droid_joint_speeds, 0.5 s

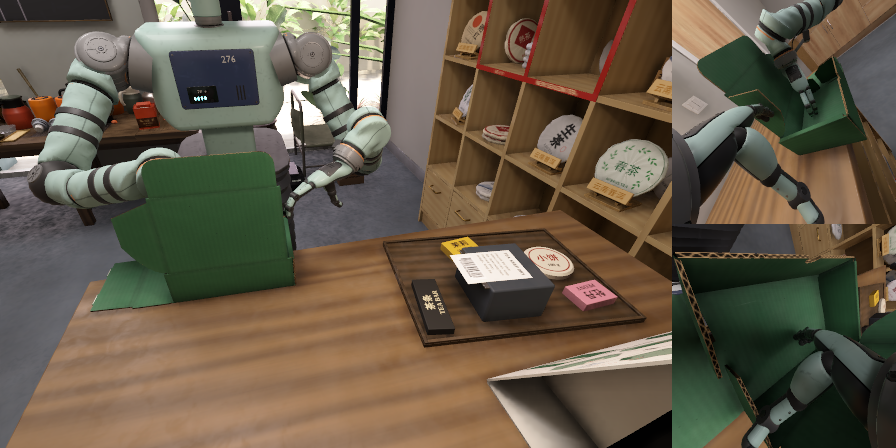R joints 46 28 -45 102 77 -100 -16, 461 -68 891, 41 -32 -85, -12 91 -40, 81, tips 15 -31 89, 18 110 90, 4 111 90. L joints 18 25 1 119 97 -105 2, 420 165 970, 12 -23 -97, -46 85 -26, 81, tips 13 31 89, 16 -109 91, 4 -111 91. Torso joints 293. Base. Camera 1007 64 1336, -81 20 -55, 24 97 0

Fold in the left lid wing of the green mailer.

[0.00, 0.00, 0.00, 0.00, 0.00, 0.00, 0.00, 0.00, 0.000, 0.000, 0.000, -0.004, -0.001, -0.001, 0.000, 0.000, 0.000, 0.16, -0.33, -0.24, 0.01, -0.71, 0.06, 0.39, 0.00, 0.000, 0.000, 0.000, -0.002, -0.002, -0.002, 0.000, 0.000, 0.000, 0.000, 0.000, 0.000, 0.000]
